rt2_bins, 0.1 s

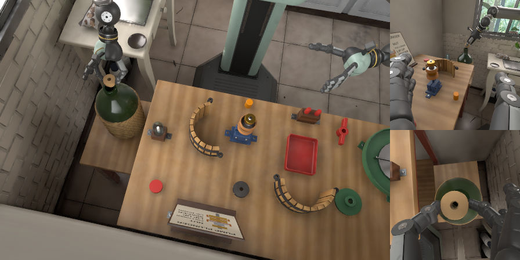R 470 -503 135, 51 -3 -86, -5 -100 1, 36, tips 0 -28 144, 23 80 144, 0 26 146, -23 80 144. L 364 184 281, 33 -94 -7, -94 -33 -3, 126, tips 0 76 145, 23 -74 147, 0 -74 147, -23 -74 147. Camera 950 -135 1089, -34 -3 -94, -19 98 3

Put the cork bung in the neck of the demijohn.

0 130 126 125 128 128 128 212 128 128 128 128 128 128 128 128 128 128 128 128 128 128 128 128 128 128 0 128 128 128 128 128 128 128 128 128 128 128 128
